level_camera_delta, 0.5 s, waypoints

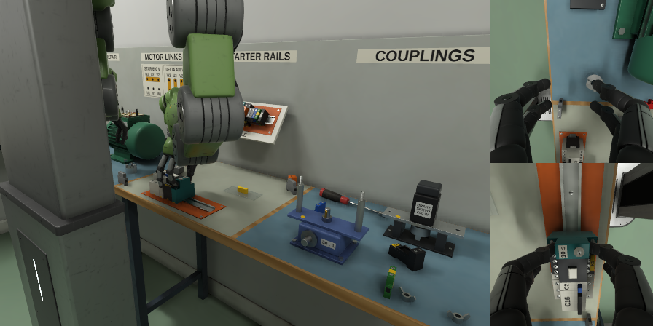R -212 367 969, 1 100 0, -62 0 -78, 37, tips 19 -25 145, 18 28 146, -18 59 148, -18 -58 148. L -526 300 1199, 0 100 0, 62 0 79, 61, tips 19 38 147, 18 -39 147, -18 -39 147, -18 38 147. Base. Camera 439, 0 30 95, 100 -1 0

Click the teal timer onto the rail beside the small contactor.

R501496498500500501485t500539481i500447470m500500500r500500500 L500500501500500500501t500500500i500499500m500500500r500500500 B500500500
